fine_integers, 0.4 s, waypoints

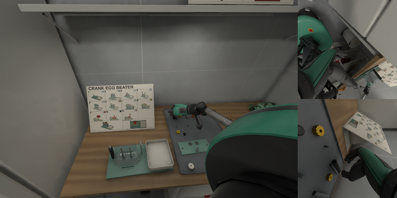R 489 -553 923, 64 -36 -68, 49 87 -1, 32, tips 15 23 124, 24 71 126, 7 70 125, -10 40 66, -21 39 60. L 275 231 834, 37 -91 18, -12 15 98, 96, tips 15 12 123, 21 -106 124, 4 -106 125, -13 -107 122, -28 -104 102. Base. Head -34 36. Camera 74 -49 1502, 67 -45 -59, -56 -83 0
48865,-55297,92344,5895,22581,-2655,3213,1507,2320,12407,2391,7068,12553,652,6998,12487,-956,4043,6621,-2142,3884,5968,27496,23091,83444,13764,2314,3655,9600,1509,1200,12308,2108,-10566,12423,400,-10620,12530,-1252,-10691,12154,-2812,-10437,10222,0,0,0,-5918,6295

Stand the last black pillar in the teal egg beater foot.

49219,-55425,88300,6048,22470,-2242,3196,1511,2329,12408,2389,7073,12551,650,7002,12483,-957,4049,6619,-2106,3867,5967,27520,23083,83442,13764,2316,3655,9600,1509,1200,12308,2108,-10565,12424,400,-10619,12530,-1252,-10691,12154,-2812,-10437,10222,3,2,5,-5917,6292
